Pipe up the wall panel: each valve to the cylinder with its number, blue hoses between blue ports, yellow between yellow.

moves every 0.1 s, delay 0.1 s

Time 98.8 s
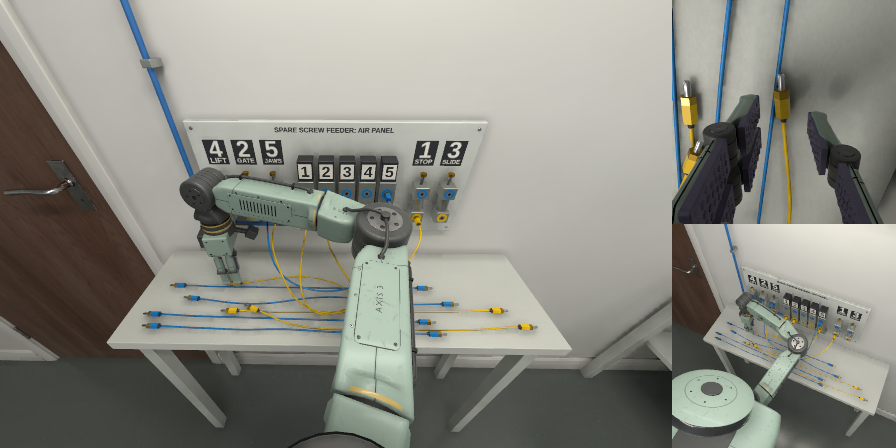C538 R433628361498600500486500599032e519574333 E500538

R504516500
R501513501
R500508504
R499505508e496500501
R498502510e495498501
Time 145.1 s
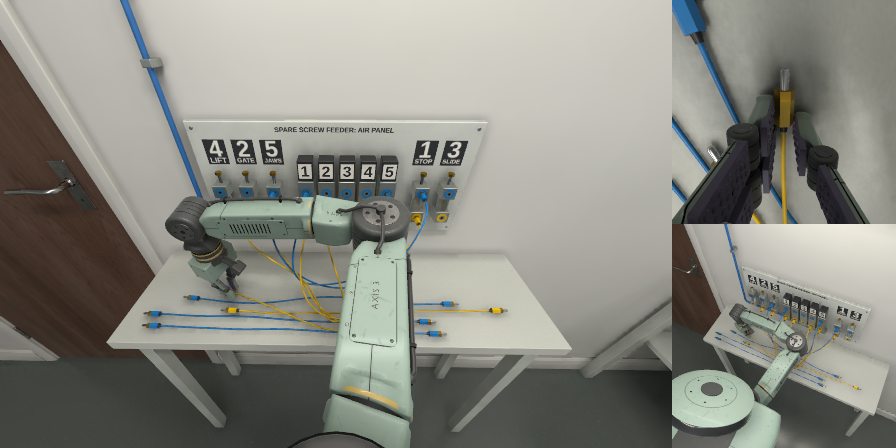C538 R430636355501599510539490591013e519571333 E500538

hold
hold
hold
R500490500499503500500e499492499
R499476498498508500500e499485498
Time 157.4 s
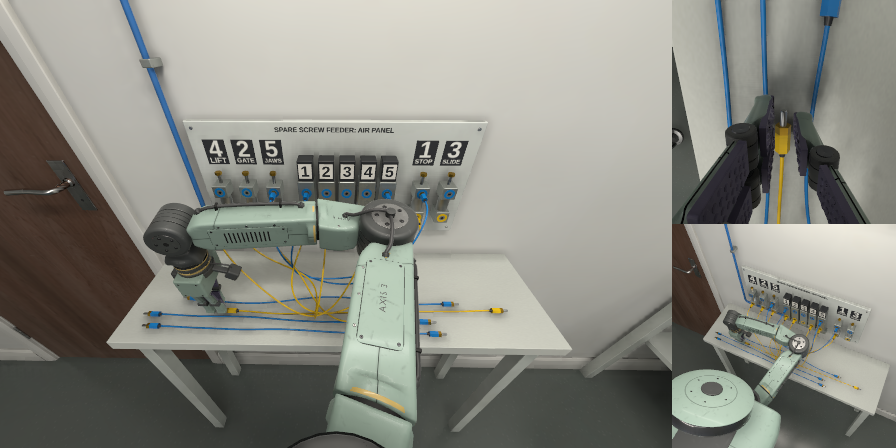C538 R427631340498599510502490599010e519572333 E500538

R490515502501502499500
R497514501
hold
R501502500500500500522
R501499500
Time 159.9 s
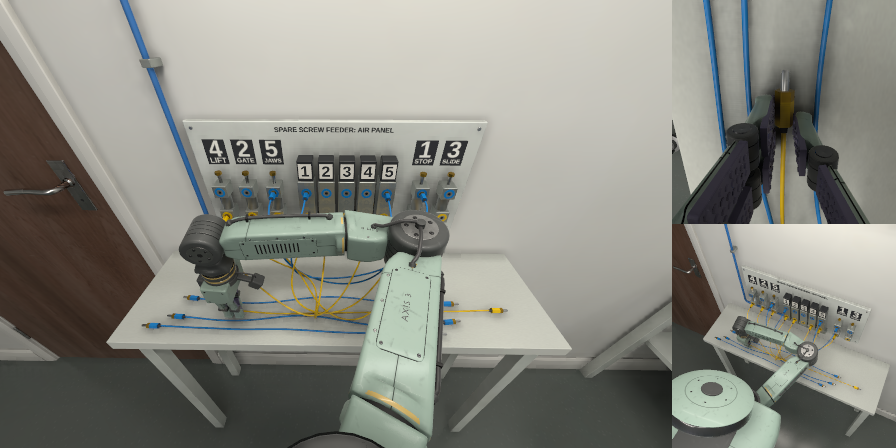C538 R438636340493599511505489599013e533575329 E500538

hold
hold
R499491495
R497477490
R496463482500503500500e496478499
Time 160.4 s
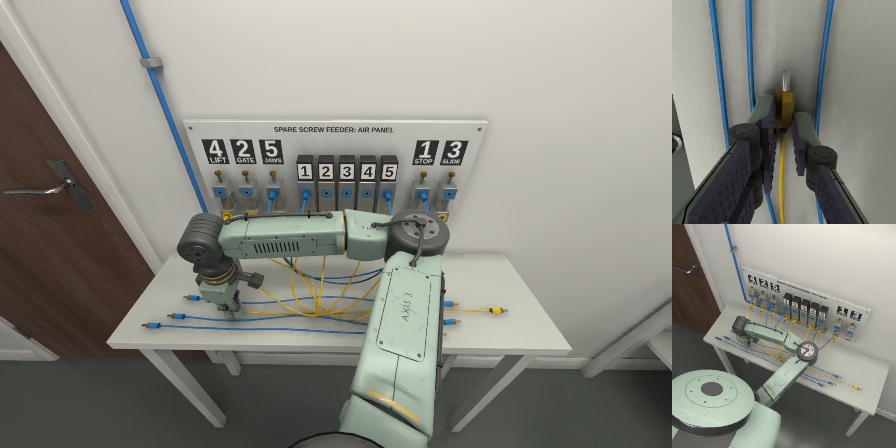C538 R438634338493599511505489599012e533574329 E500538

R500455475499508500500e498473497
R516452479499515501500e512473490
R534452487498522501500e529476482
R547455495498526501500e541477474
R552459499498529501500e544482470
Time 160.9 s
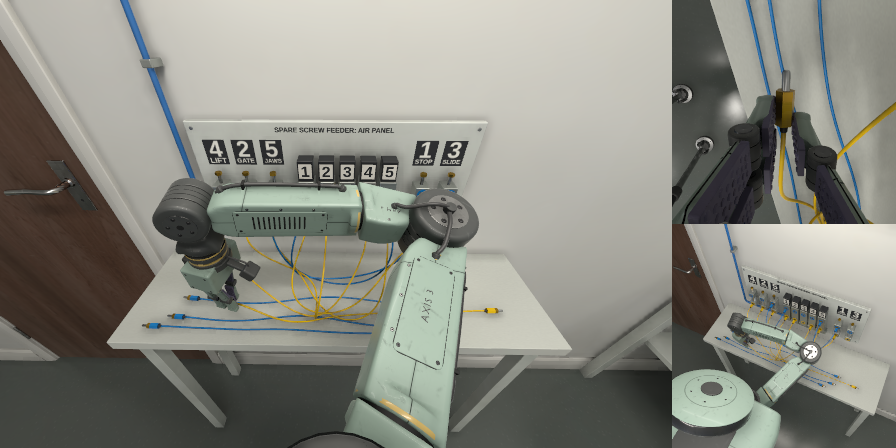C538 R447611330494599511529491595011e538562325 E500538

R554463504498531502500e544485466
R556466508498533502500e542487463
R559468513498534502500e541488459
R559472517499534502500e536491460
R557479525499532502500e530494464
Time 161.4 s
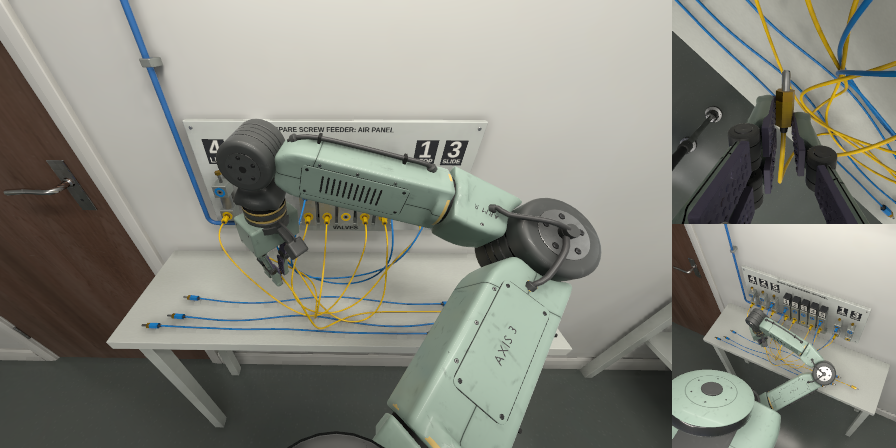C538 R475592333496599511575495566011e560555307 E500538

R554485532500531502500e523496470
R551493541500531502500e515499479
R544500546501528501500e507500490
R536507550501524501500e501502499
R526512547501519501500e497503506
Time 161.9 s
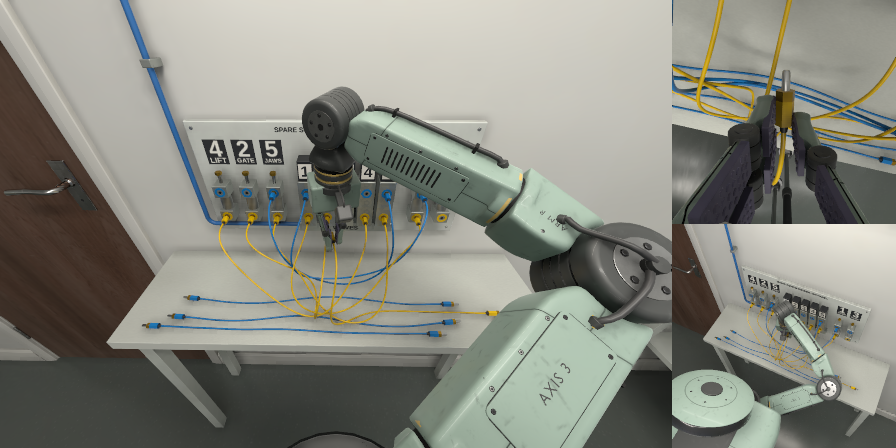C538 R500588352499599512598499519011e571554294 E500538

R516514539501513500500
R508512528502508500500
R503507516
hold
R499500501
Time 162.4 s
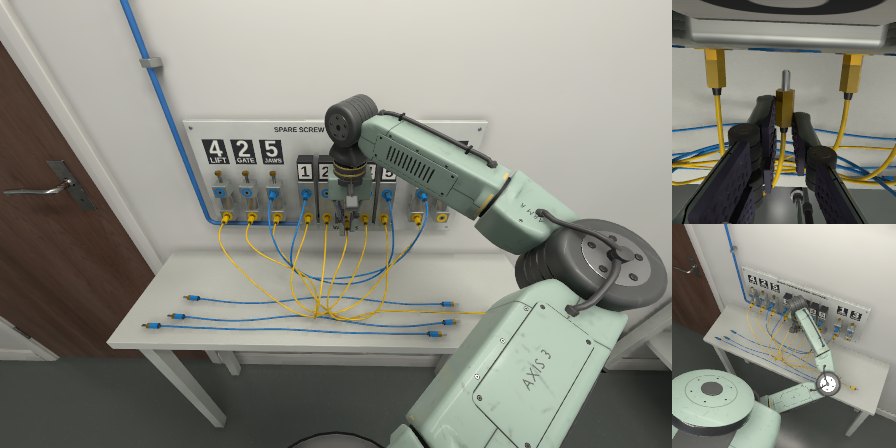C538 R506593367500599513600500502011e569556298 E500538

hold
hold
hold
R500501503
R500503507
R500504509
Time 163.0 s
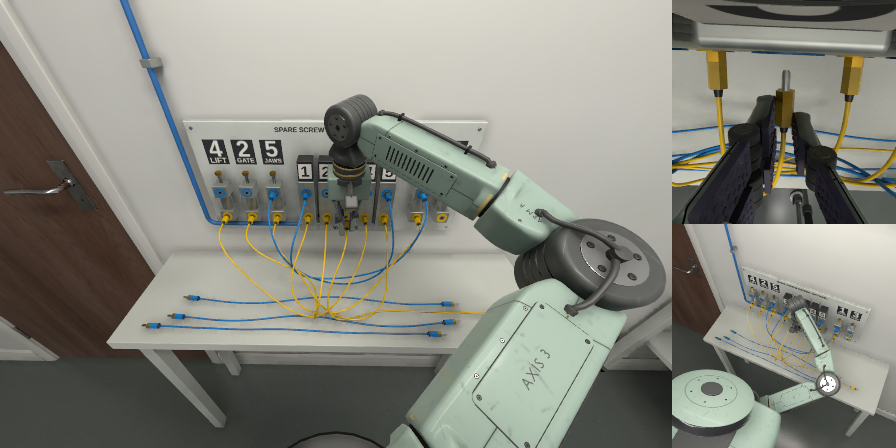C538 R506593368500599513600500502011e569556298 E500538

R500504508
R500502508501500499500
R500501508
R500501508
R500501506502500500508
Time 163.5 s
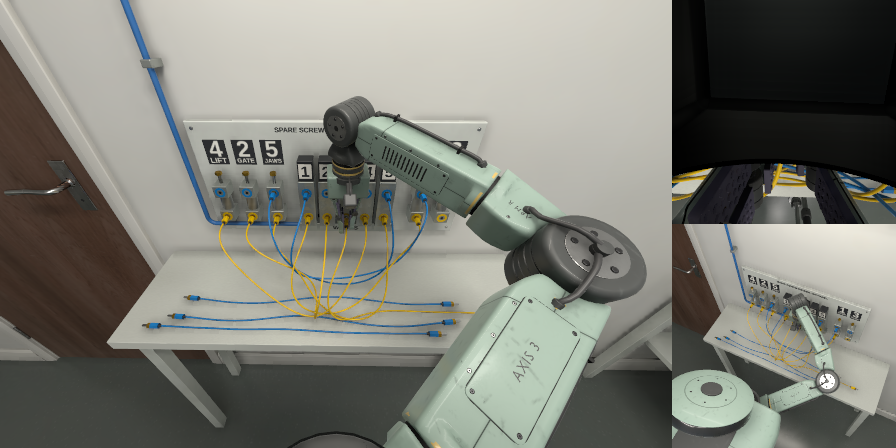C538 R506594371500599513600499503011e567557301 E500538

R500501502504500500500
R500501500507500501500
R500501499510500500500e511500486
R500502499513500500500
R500501499511500500500
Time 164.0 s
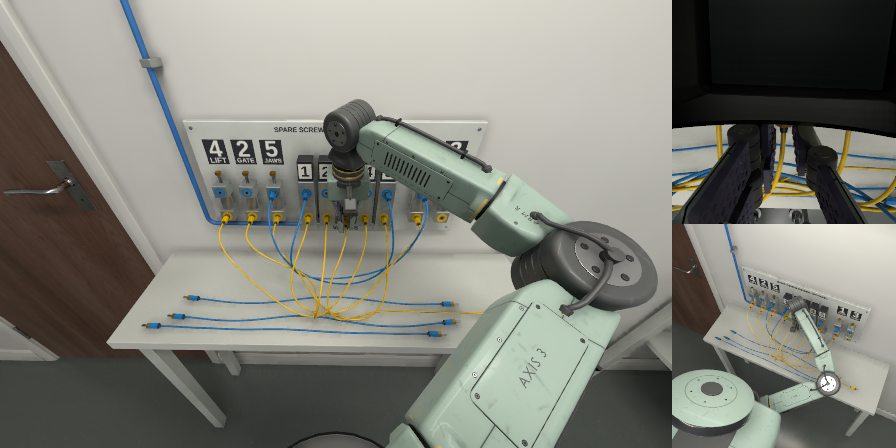C538 R506594372500598522600499502012e569557298 E500538

R500501500507500501500
hold
hold
hold
R500500500501500500490
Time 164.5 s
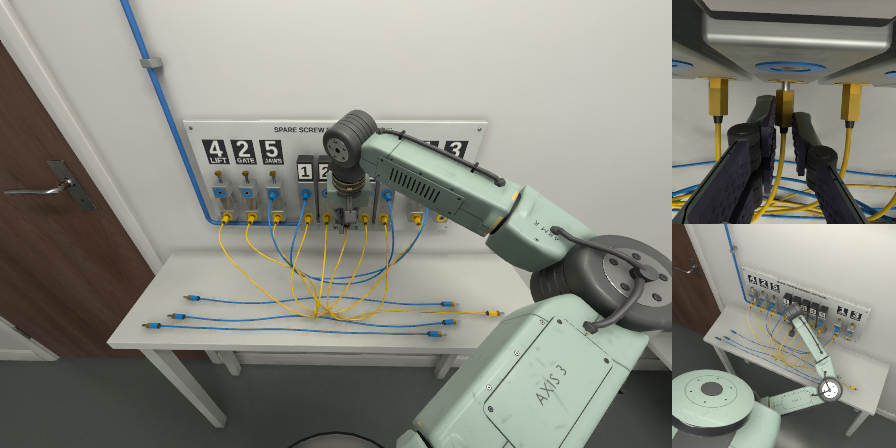C538 R506595371500595533600499502012e572558294 E500538

hold
R500500500500500500500
hold
hold
hold
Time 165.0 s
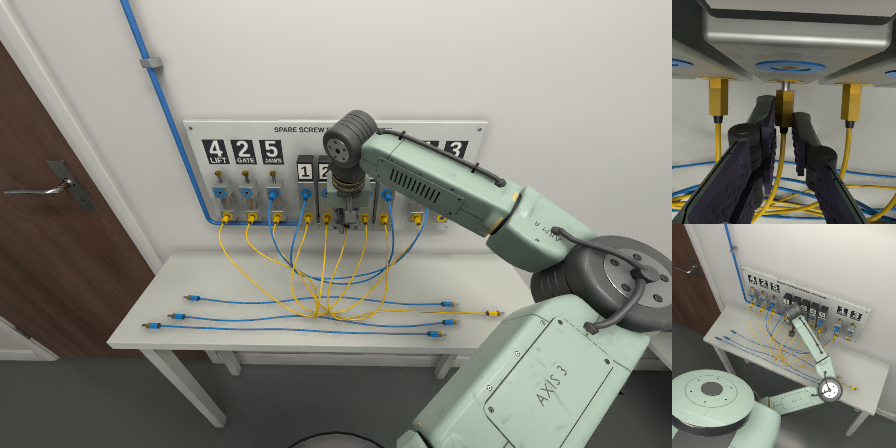C538 R506595371500594533600499502011e573558294 E500538

hold
hold
R500499503496500500500
R501497507493500500500
R501498510
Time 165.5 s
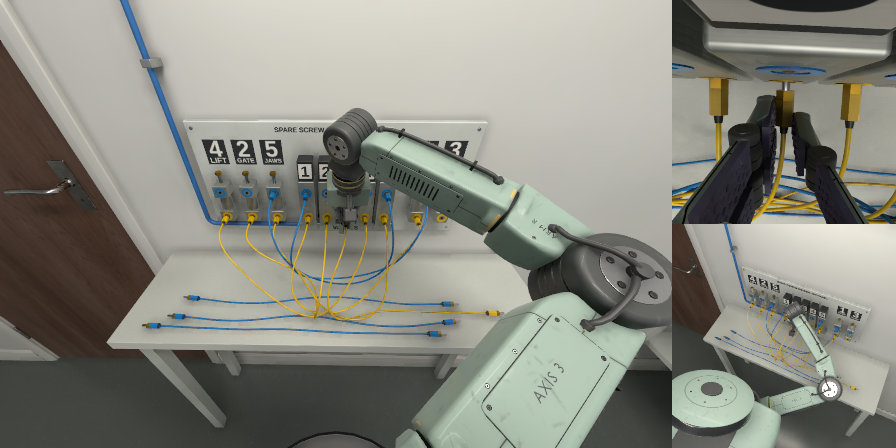C538 R506594372500596529600499503011e572558295 E500538

R501500513500500500500
R501501515
R501501517
R501501516504500500500e498497501
R501501514e499498500
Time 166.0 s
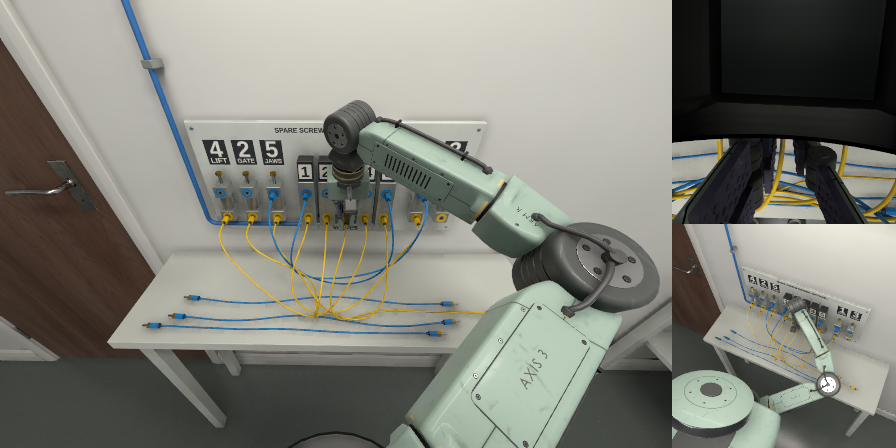C538 R506594374500597524600499503011e569558299 E500538

hold
R501501513
R501501506503501501500
R500501499502502501500
R500500498
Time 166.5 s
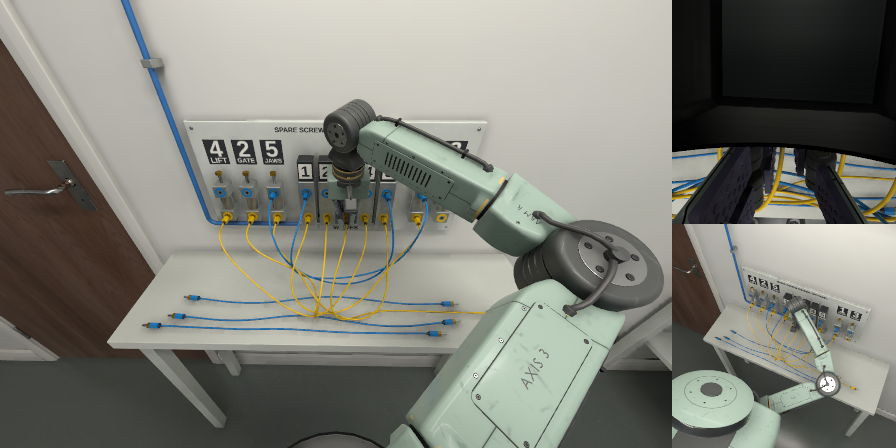C538 R506594374500597524600499503011e569557298 E500538

R500500498
hold
hold
R500500498499500500512
hold
hold
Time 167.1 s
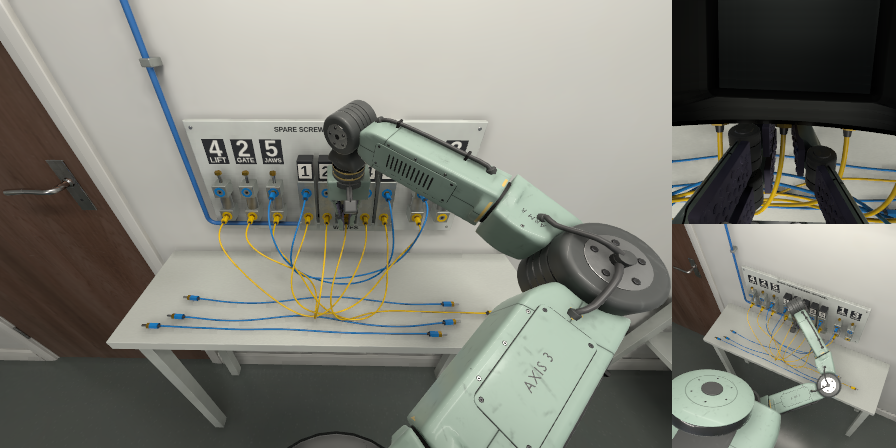C538 R506594373500597525600499502012e570557297 E500538

hold
hold
hold
R501494495500502500500
R502482485500504500500
R508471471499508500500e506482481
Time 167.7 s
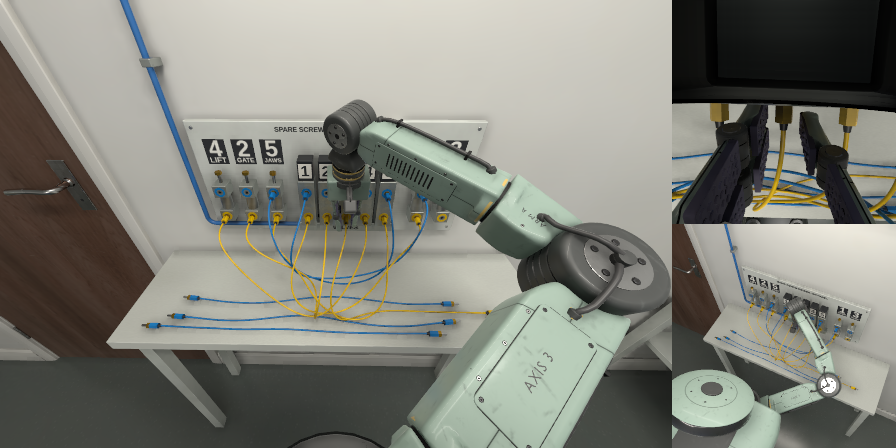C538 R506593372500597525600499502023e570556297 E500538

R517467460498514500500e510478471
R531472456497520500500e515481462
R544481457496524501500e519489455
R555492463495526502517e520497453
R561502469495528502500e518502454
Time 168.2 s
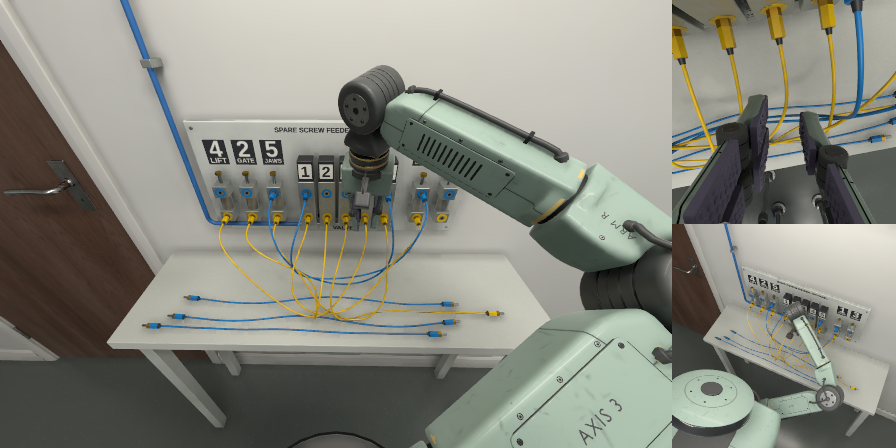C538 R518580354506598521597500475023e576548281 E500538

R564509475495530502500e516505456
R564515479496530502500e513508460
R565521484496531502500e512512464
R563525488496531503500e509512471
R561530491497531503500e508514476
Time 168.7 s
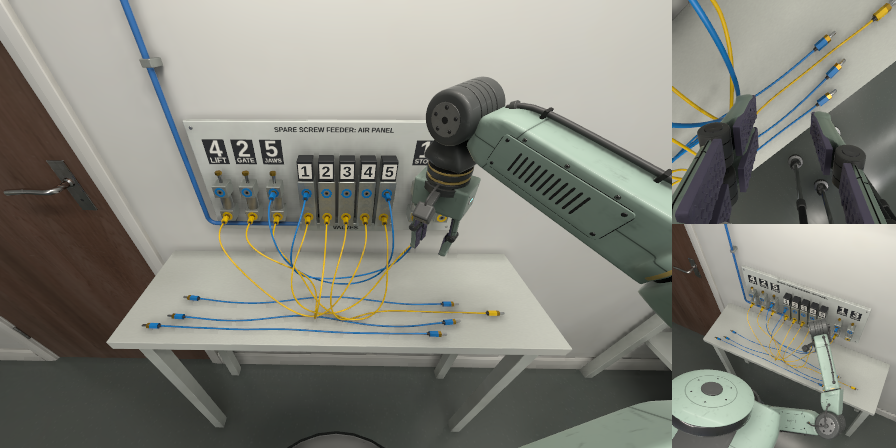C538 R550584341509599510572500430040e584552259 E500538

R558534495498529503500e507516482
R555539498498528503500e506518488
R552543501499527503500e506521492
R548546503499525502500e506524496
R543548505500522502500e505524500
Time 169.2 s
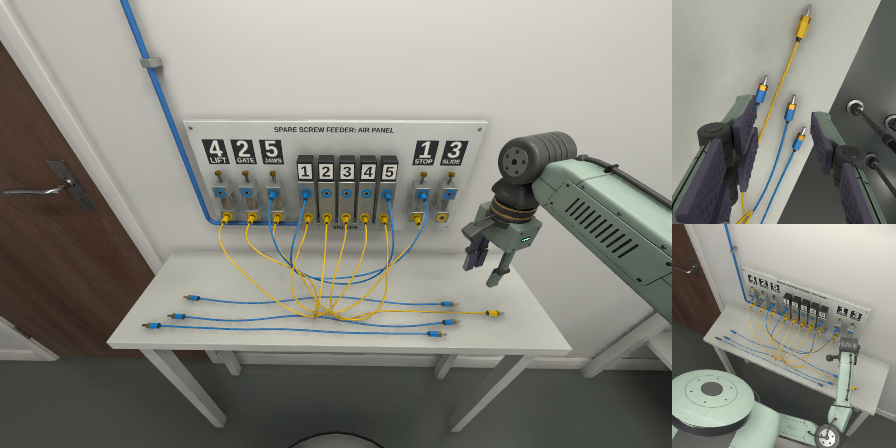C538 R579603339505600501527500404040e588561250 E500538

R532544505500516502500e504522501
R522539504501511501500e503519501
R512527503501506500500
R504514501
hold
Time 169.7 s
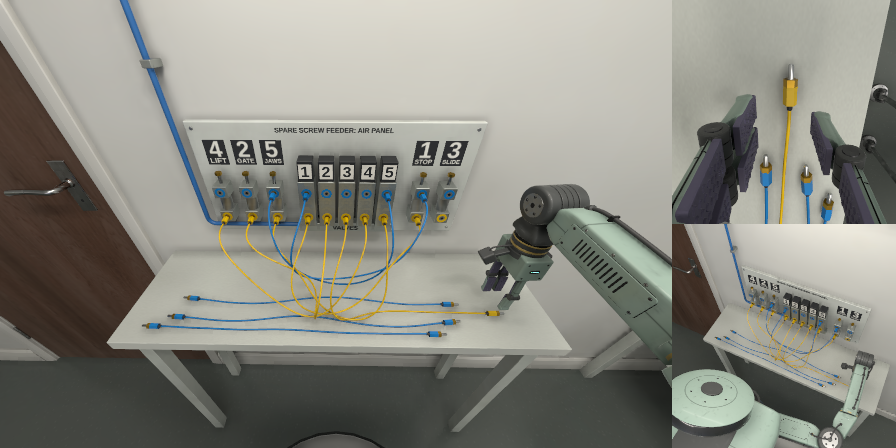C538 R594624340502600500501500400040e590571251 E500538

hold
hold
hold
R498509498500500500481
R495518496500501500500
R495524495
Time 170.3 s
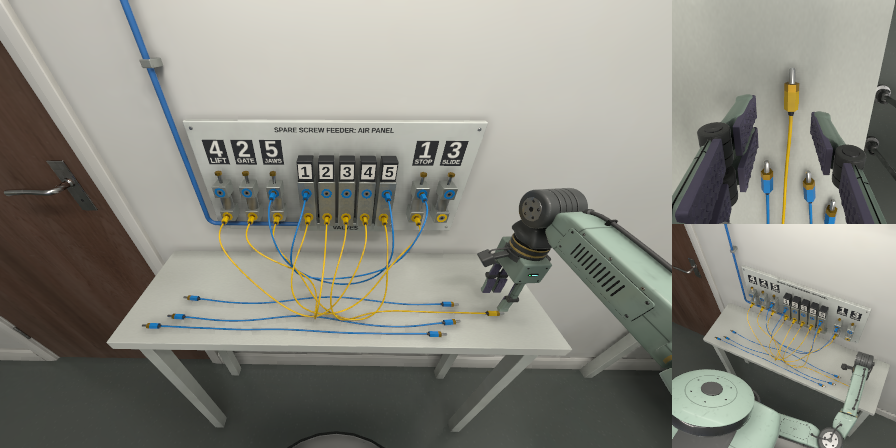C538 R594625340502600500500500400039e590572250 E500538

R497523497
R499518499
R500514499e500503500
R500509500
R500505500
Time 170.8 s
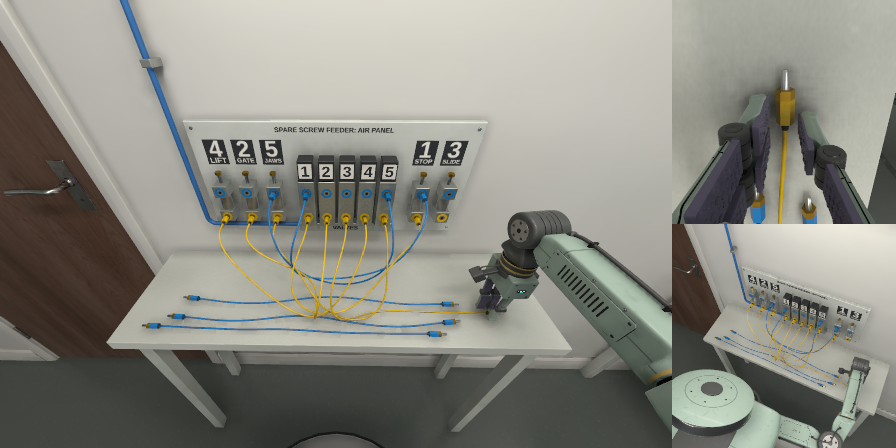C538 R593635339502600500500500400021e590577248 E500538

hold
R500502500500500500479
hold
hold
R500502499
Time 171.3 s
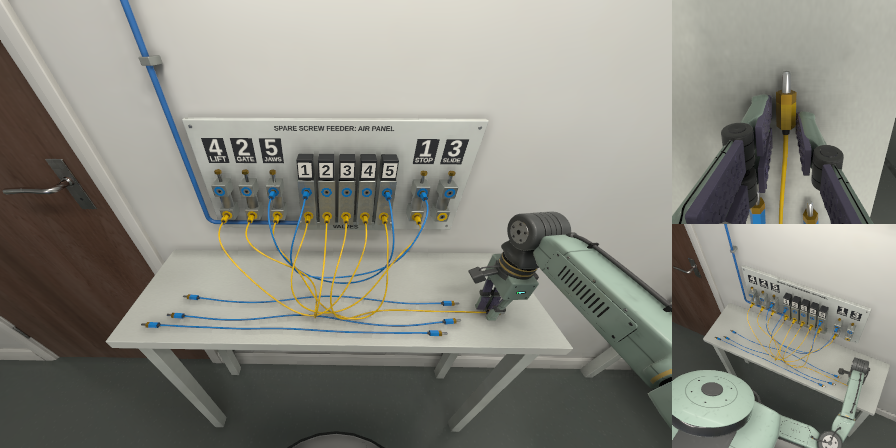C538 R593636339502600501500501400015e590577248 E500538

hold
hold
hold
hold
hold
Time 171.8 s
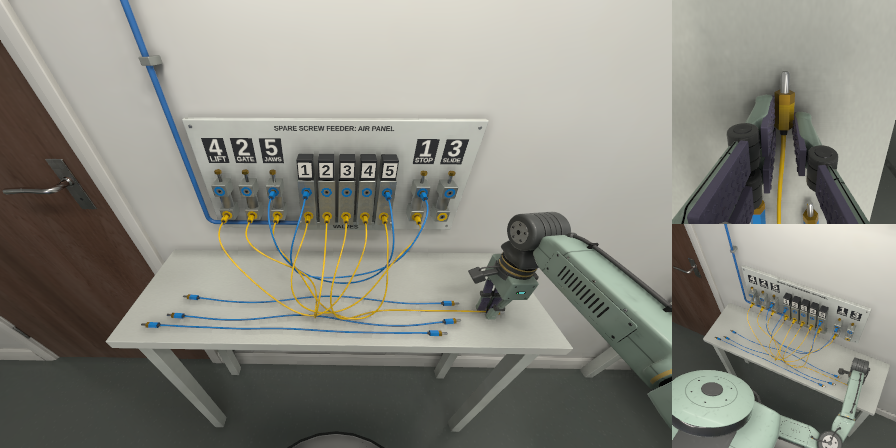C538 R593636339502600501500501400012e590577248 E500538

hold
R498488499499496500500
R495472498500491500500
R490456498503482500500
R486448497504473500500e498479491
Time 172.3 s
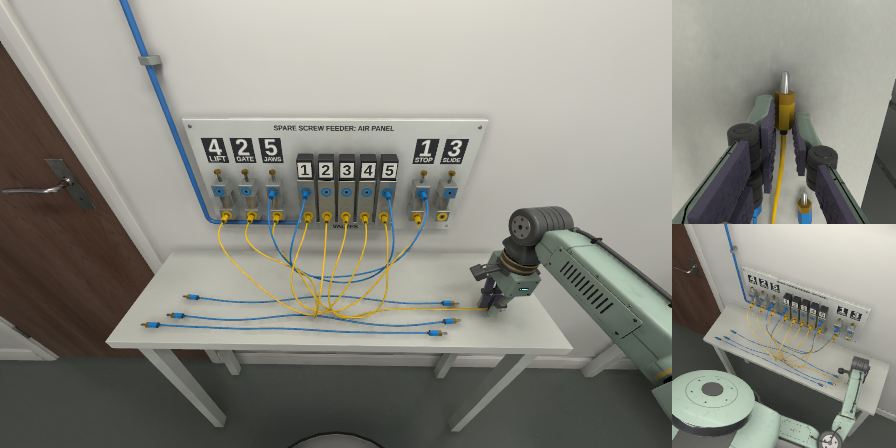C538 R592631339502600501505500400012e590575248 E500538

R484448497504468501500e498480492
R483452497504466502500e498484494
R483455497504465503500
R483458498503465503500e498489500
R482457500503465504500e496479502
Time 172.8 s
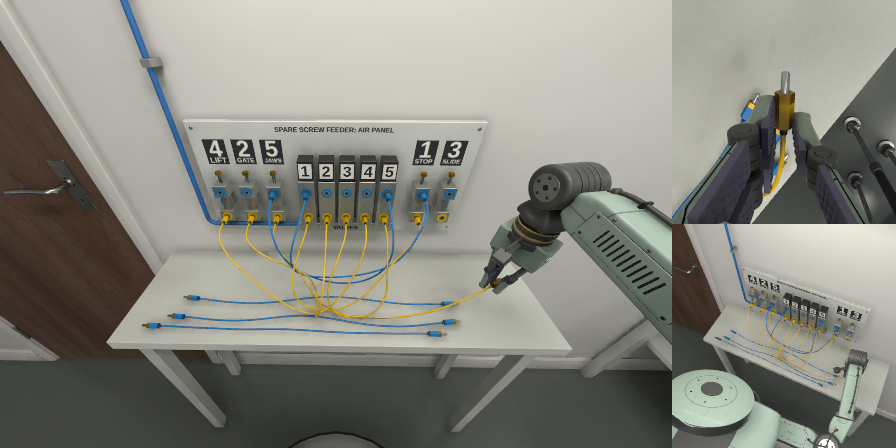C538 R584607337498600509556508418012e589567244 E500538

R482458502503465504500e495477507
R481459507503466504500e494476514
R480458513502465505500e493477523
R479459524501465505500e491479539
R479464535501467505500e489486553
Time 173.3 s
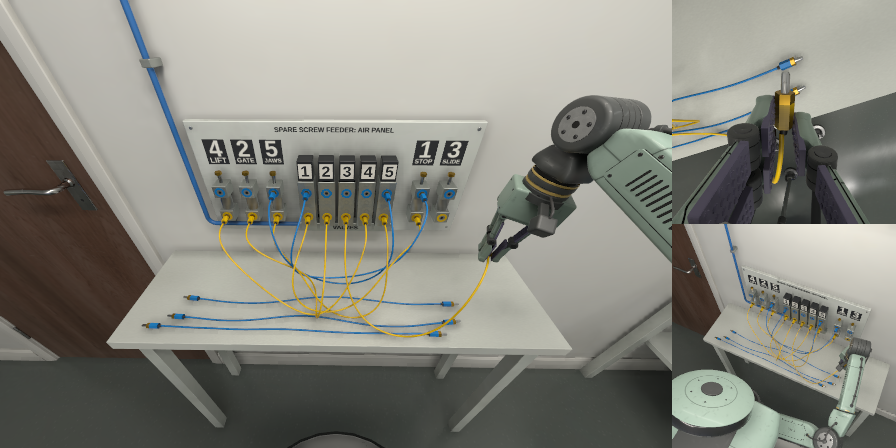C538 R574585339485599509593517466012e587556249 E500538

R484484549501475503500e486494560
R492506555501485502500e485502559
R497529545500493500500e491513541
R500542529e500522520
R501542517e504521507
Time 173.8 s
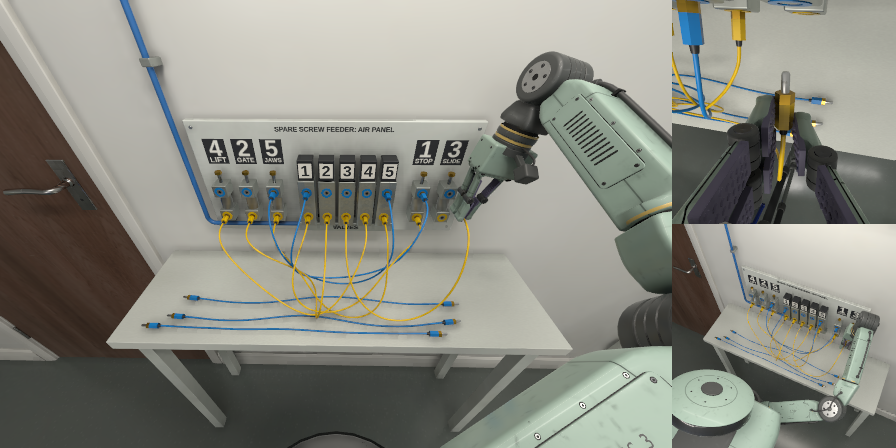C538 R568580361477597502597523504012e580554276 E500538

R501531512501501500500e503516503
R501516506e501507503
hold
R501501500
hold
